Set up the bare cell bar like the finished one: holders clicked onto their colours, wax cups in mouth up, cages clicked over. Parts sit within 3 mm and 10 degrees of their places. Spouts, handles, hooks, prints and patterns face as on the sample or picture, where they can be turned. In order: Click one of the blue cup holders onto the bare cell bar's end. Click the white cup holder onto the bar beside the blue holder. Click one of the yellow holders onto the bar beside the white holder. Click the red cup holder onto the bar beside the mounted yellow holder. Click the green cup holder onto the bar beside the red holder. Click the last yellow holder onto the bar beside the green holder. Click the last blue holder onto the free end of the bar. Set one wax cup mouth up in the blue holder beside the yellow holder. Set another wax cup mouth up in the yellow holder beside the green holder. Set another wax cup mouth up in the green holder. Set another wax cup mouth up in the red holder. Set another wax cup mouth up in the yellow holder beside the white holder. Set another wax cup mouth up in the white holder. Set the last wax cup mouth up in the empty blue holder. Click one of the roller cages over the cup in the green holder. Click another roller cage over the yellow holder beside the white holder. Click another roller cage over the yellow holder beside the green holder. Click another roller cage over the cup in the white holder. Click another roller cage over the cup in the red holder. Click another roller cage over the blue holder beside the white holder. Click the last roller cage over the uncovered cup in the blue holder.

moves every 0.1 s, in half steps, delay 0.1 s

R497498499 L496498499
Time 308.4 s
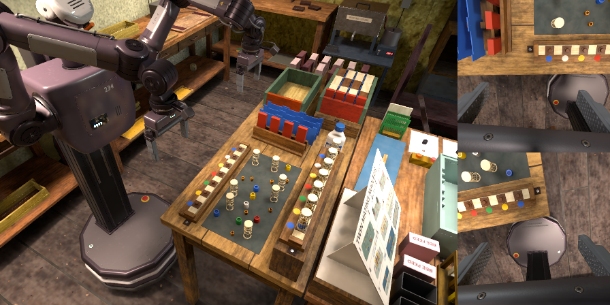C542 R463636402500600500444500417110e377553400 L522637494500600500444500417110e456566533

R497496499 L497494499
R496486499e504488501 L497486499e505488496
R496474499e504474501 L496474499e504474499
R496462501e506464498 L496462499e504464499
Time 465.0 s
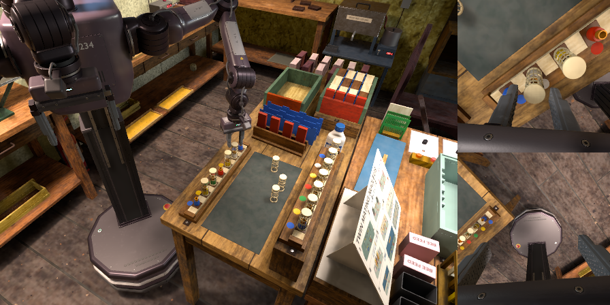C542 R430594364500600500410500456110e355511405 L511687469500600500406500466039e494576528

L549468487500500500500
L568486483
L579500479
L583510477
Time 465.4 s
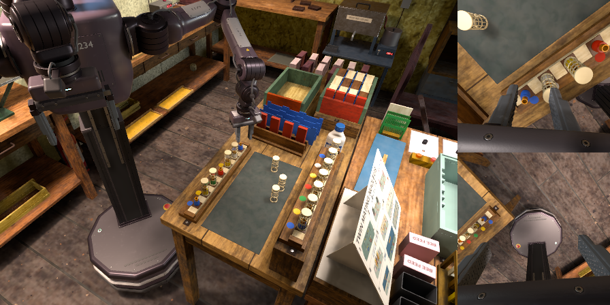C542 R430594364500600500410500456110e355512405 L521682466500600500406500466039e496577526

L586524479
L582536480
L574544481
L564544484
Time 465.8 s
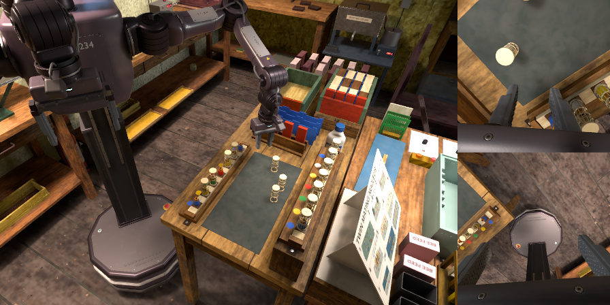C542 R430594364500600500410500456110e355512405 L543688461499600500406500466039e507582511

L545532489
L525518493
L510506499
hold
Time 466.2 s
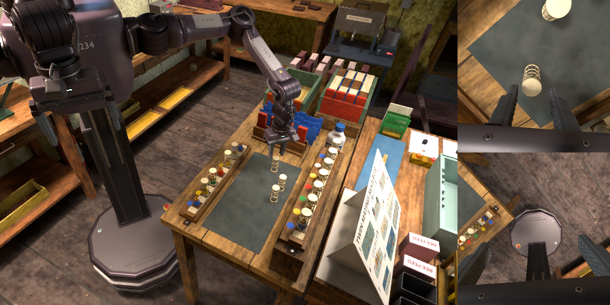C542 R431594364500600500410500456110e355512405 L552695458500600500406500466039e511584505

hold
hold
L498516501
L496534501
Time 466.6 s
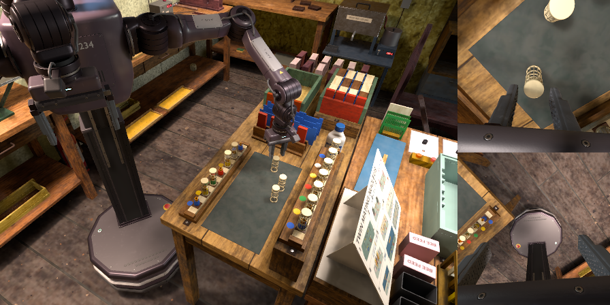C542 R430594364500600500410500456110e355512405 L552696458500600500406500466039e511585504

L496542501
L496538501500500500478
L498524501
L496512501
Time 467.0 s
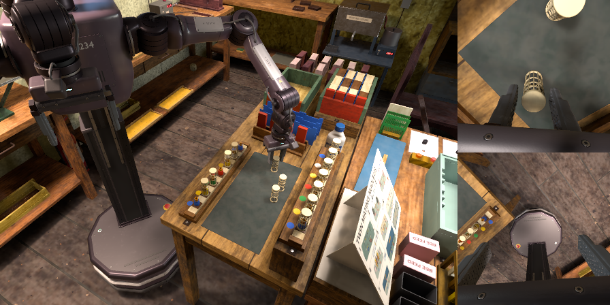C542 R430594364500600500410500456110e355512405 L552705458500600500406500466039e513587500

hold
hold
L498498501
hold
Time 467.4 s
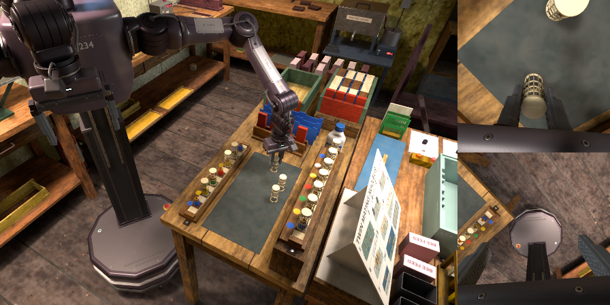C542 R430594364500600500410500456110e355512405 L552706458500600500406500466026e513587500

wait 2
L490488508
L477474514500498500500
L461454526500496500500
L445438536499494498500
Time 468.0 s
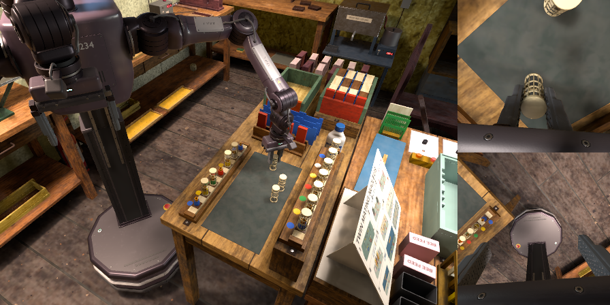C542 R431594364500600500410500456110e355512405 L550703459500600500406500466026e512586503

L431434545500494500500e455470577
L422444550501492502500e448476575
L420464551500492500500
L420484551500492500500
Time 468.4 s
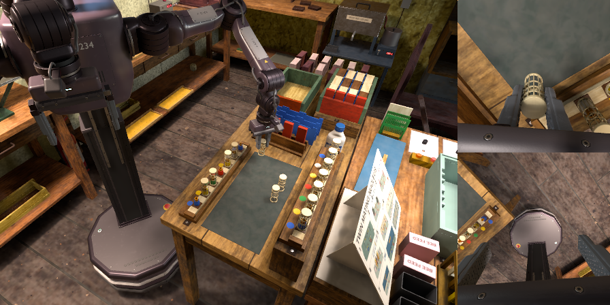C542 R430594364500600500410500456110e355511405 L536690469500600500408500461026e501579520

L428494548501492502500
L440496540
L457498528500496500500
L472500518
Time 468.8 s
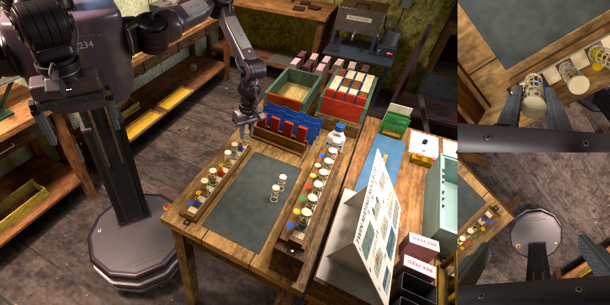C542 R430594364500600500410500456110e355511404 L521688479500600500410500456026e491573530

L486500507
L494498502
hold
hold
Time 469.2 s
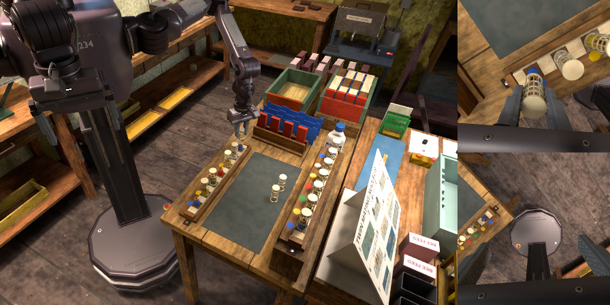C542 R430594364500600500410500456110e355511404 L517688481500600500411500455026e488572532

L498508501
L498518501
L498524501
L499526503e512516492
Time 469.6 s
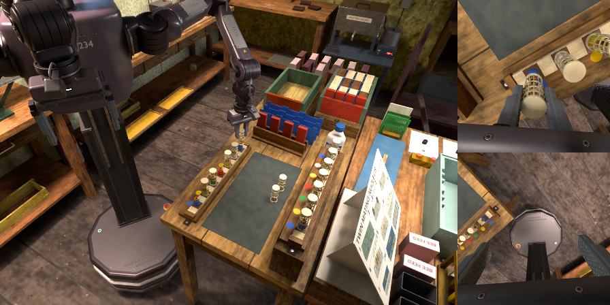C542 R430594364500600500410500456110e355511404 L517691481500600500411500455026e490573531

L499528503
L498524501
L496518501
L496514499
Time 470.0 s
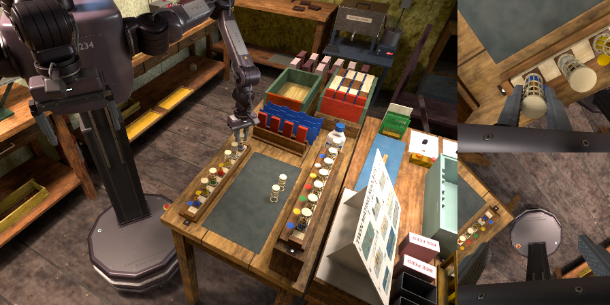C542 R430594364500600500410500456110e355512405 L517697482500600500411500455026e493575529

L498506501
hold
hold
hold
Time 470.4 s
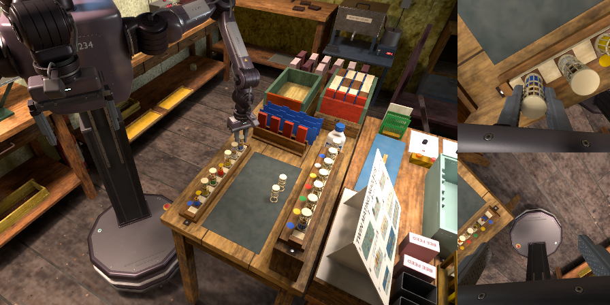C542 R430594364500600500410500456110e355512405 L517698482500600500411500455026e493575528

L498486501
L498468501
L496452501
L496448501
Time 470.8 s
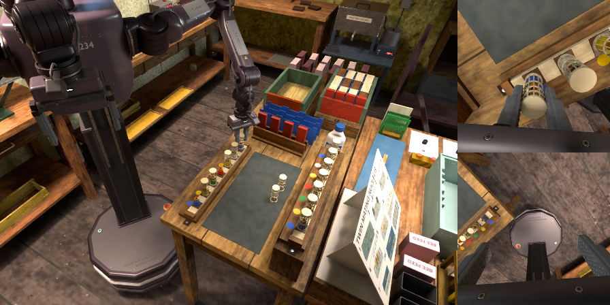C542 R431594364500600500410500456110e355512405 L517694481500600500411500455026e490573531

L496456501
L497464499
L495454493e486498509
L490440482e483498512
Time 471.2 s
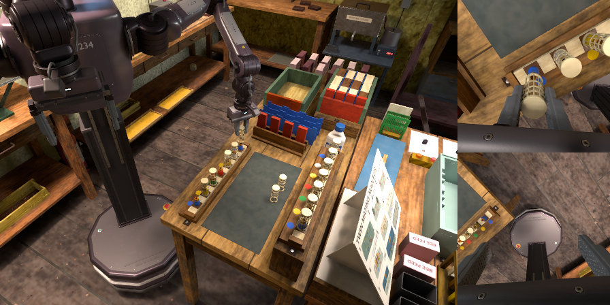C542 R430594364500600500410500456110e355512405 L517685481500600500411501455026e487571533

L477442464
L466456444
L457474426
L454492417
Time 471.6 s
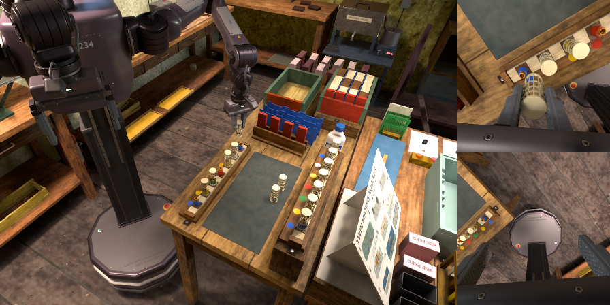C542 R430594364500600500410500456110e355512405 L512673471501600500411501455026e489572532

L453504415
L452514417
L457528426498500501500
L461542437
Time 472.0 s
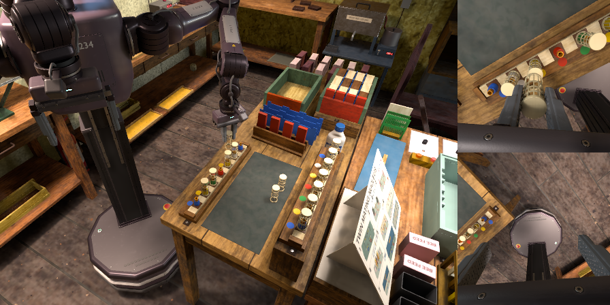C542 R431594364500600500410500456110e355512405 L503674455500600501411501455026e500576522

L472550457
L483550476
L493538492
L496524499
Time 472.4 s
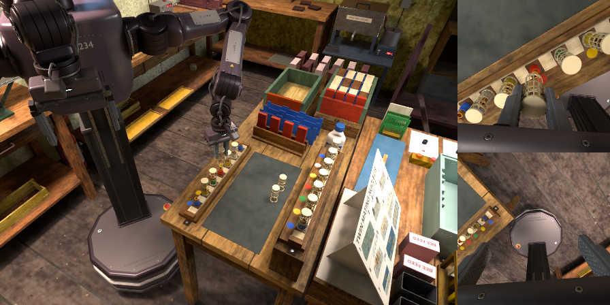C542 R430594363500600500410500456110e355511405 L497686444500600500411500455026e509582508

L498518501
L498520501
L498524501
L498526501
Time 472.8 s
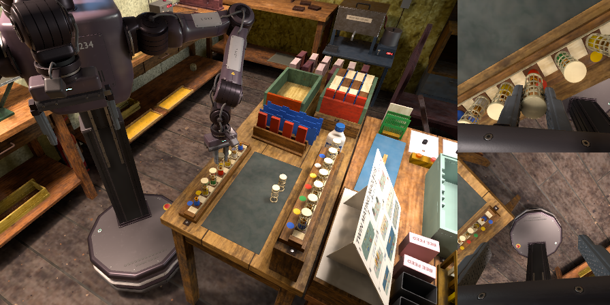C542 R430594364500600500410500456110e355511405 L497691444500600500411500455026e510584506

L498526501
L497524503
L496518501
L498514501
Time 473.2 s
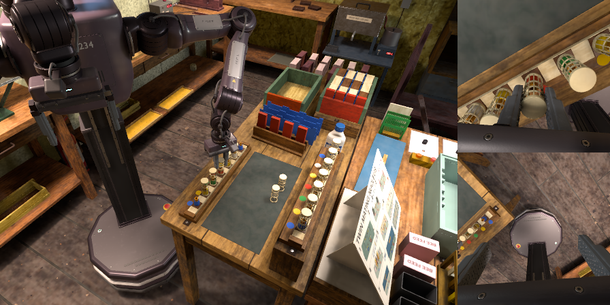C542 R430594364500600500410500456110e355511405 L497697444500600500411500455026e511585504

hold
hold
hold
L498514501
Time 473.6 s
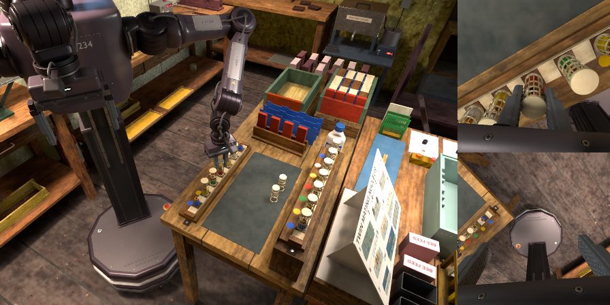C542 R430594364500600500410500456110e355511405 L497698444500600500411500455026e512585503

L498520501
L498520501
L498522501
hold
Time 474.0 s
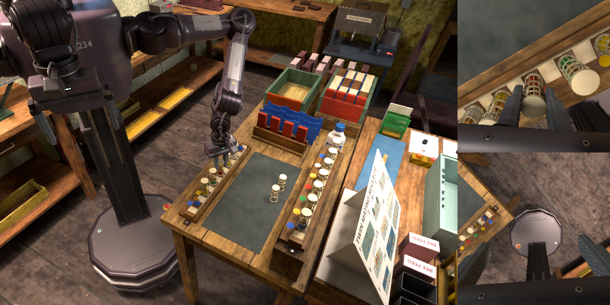C542 R430594364500600500410500456110e356512404 L497698444500600500411500455026e512586503

hold
L498512501
L498502501500500500513
L498498501
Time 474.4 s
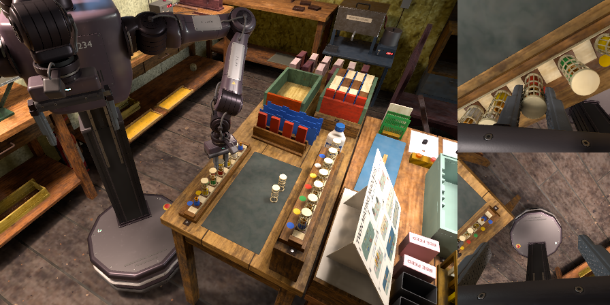C542 R430594364500600500410500456110e356512404 L497698444500600500411500455026e512586503

hold
hold
hold
L496498501
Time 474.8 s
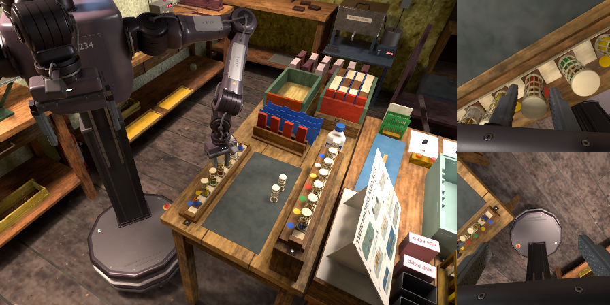C542 R430594364500600500410500456110e355512405 L497698444500600500411500455039e512586503

hold
L496490501
L498480501
L498466501
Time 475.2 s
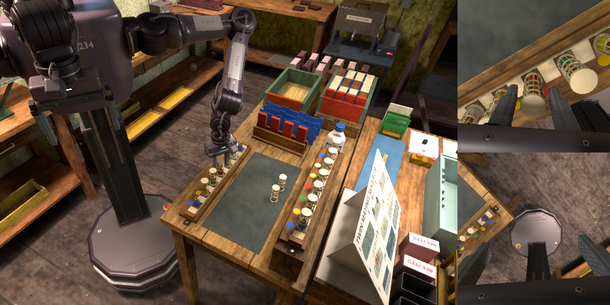C542 R430594364500600500410500456110e355511405 L497696444500600500411500455039e511585504

L498452501
L504438501
L514430497500498500500
L530434494500496500500
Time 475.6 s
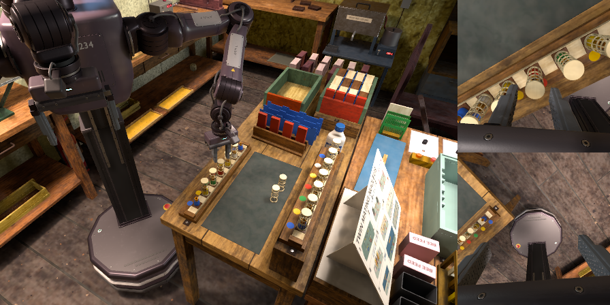C542 R430594364500600500410500456110e355511405 L499683444500600500411500455039e509581509

L546444492500494500500e495500510
L560460490500492500500e501506502
L569476486500492500500e505508490
L576490486502490499500
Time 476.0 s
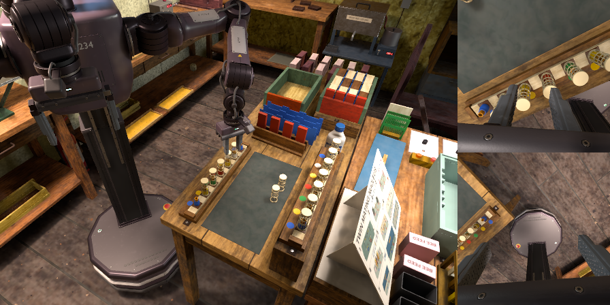C542 R430594364500600500410500456110e355512405 L512674441500600500413499450039e508582511

L578500486502488499500
L575512484499488498500
L575524484499490498500
L576536486499490498500
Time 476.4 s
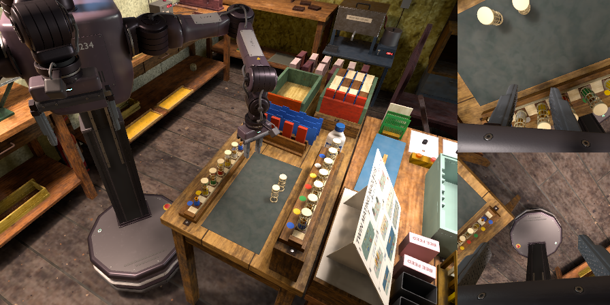C542 R430594364500600500410500456110e355512405 L527676438500600500418500443039e510583506

L576546486499488498500
L576552486499488498500
L574556487500490500500
L562548489500494500500
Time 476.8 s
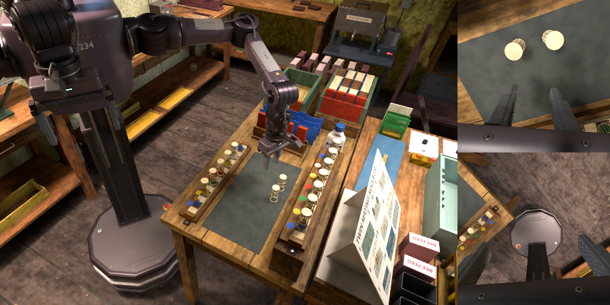C542 R430594364500600500410500456110e355512405 L545687435499600500423500436039e514587497

L550538491499494498500
L534524494
L518512498499498498500
L506504498
